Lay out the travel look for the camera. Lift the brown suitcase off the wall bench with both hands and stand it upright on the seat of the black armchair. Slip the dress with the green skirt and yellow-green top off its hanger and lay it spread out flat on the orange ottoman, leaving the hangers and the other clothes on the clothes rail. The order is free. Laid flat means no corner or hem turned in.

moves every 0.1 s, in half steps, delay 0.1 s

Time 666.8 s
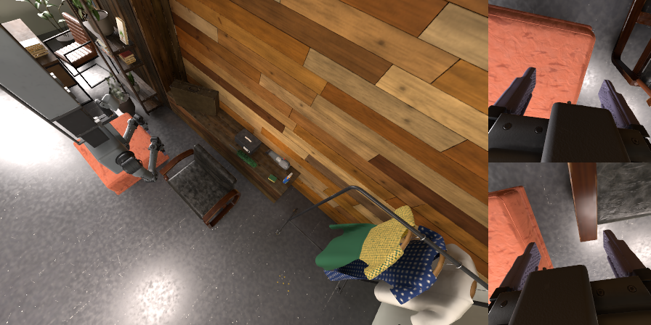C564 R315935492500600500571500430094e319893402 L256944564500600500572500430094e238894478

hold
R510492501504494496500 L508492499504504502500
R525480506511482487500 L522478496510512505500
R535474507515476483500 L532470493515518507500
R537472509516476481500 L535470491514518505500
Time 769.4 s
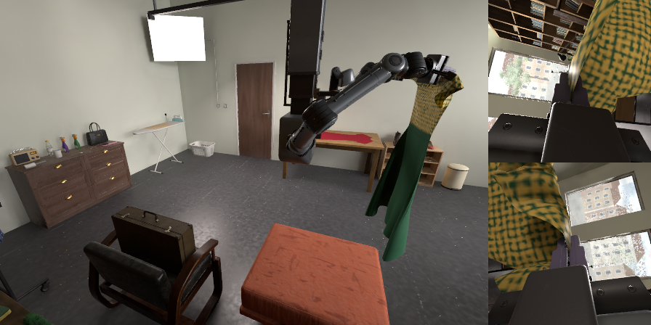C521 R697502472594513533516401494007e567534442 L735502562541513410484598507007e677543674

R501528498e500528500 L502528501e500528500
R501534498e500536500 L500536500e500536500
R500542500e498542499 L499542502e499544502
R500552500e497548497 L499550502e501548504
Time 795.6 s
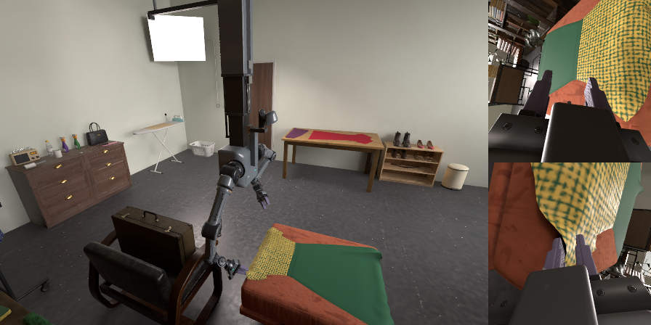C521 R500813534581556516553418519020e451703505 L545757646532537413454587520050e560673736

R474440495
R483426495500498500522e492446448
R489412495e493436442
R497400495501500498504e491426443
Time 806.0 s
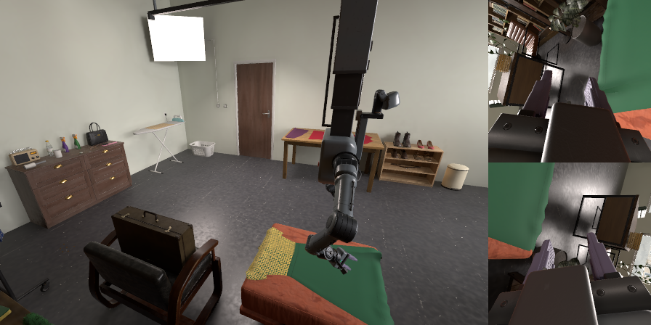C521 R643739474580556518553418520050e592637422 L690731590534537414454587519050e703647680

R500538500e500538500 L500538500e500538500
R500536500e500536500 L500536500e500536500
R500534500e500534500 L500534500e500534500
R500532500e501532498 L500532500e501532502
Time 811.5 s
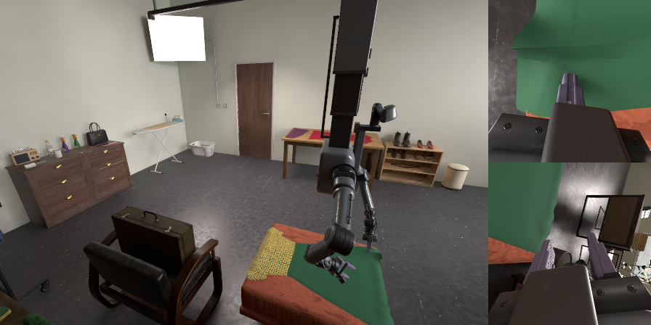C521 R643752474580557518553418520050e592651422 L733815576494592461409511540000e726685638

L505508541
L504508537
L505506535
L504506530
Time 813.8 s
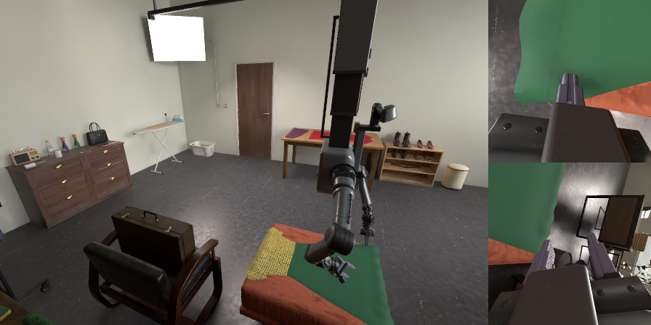C521 R643753475580556518553418520050e592651422 L736813589494592462409511540000e725680646

L487406511e512430561
L479402515500500500531
L473400515
L471400515500500500512
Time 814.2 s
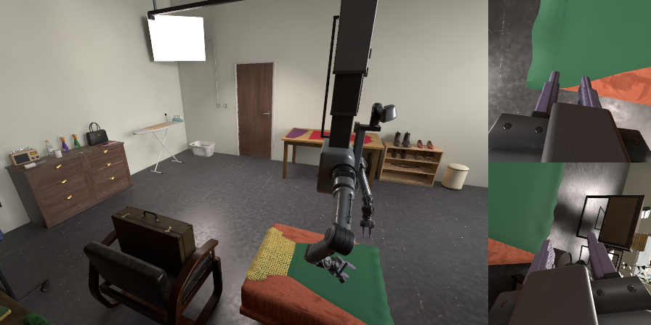C521 R643753475580556518553418520050e592651422 L733793592494592462409511540038e727666660

L470404517
L470412517
L476430512
L481450507
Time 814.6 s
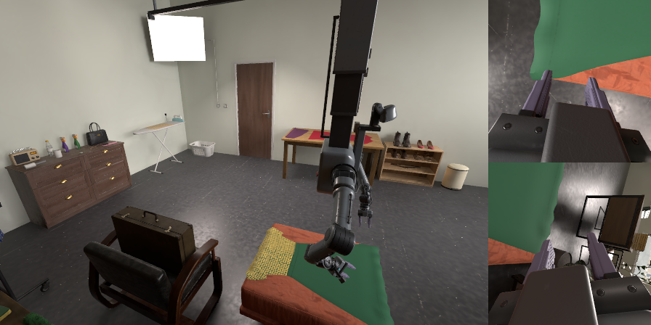C521 R643753475580556518553418520050e592651422 L726772596495592462409511540050e722652673

L489474503
hold
hold
hold
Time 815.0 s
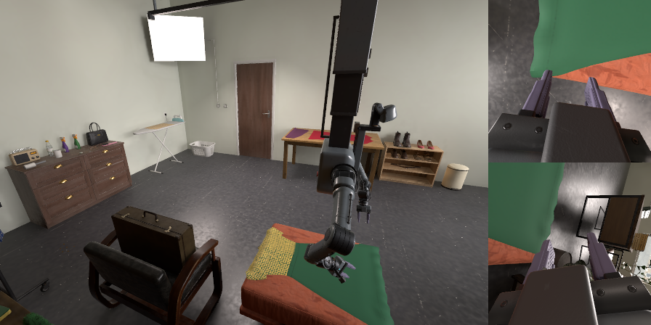C521 R643753475580556518553418520050e592651422 L724765597495592462409511540050e720647676

hold
hold
hold
hold
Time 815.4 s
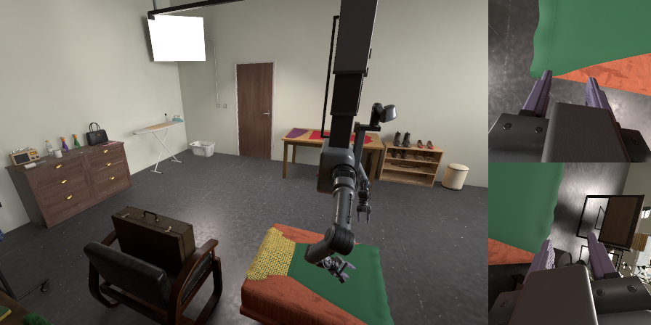C521 R643753475580556518553418520050e592651422 L724765597494592462409511540050e720647676

hold
hold
hold
hold
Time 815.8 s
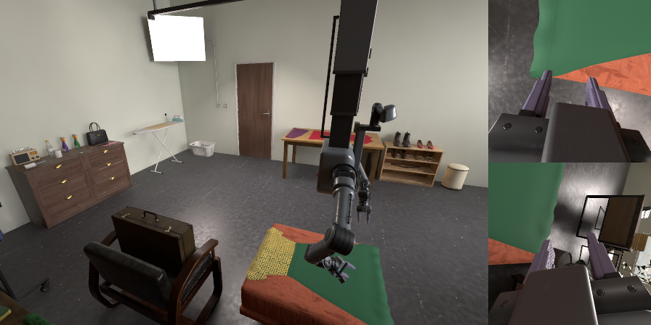C521 R643753475580556518553418520050e592651422 L724765597494592462409511540050e720647676

done
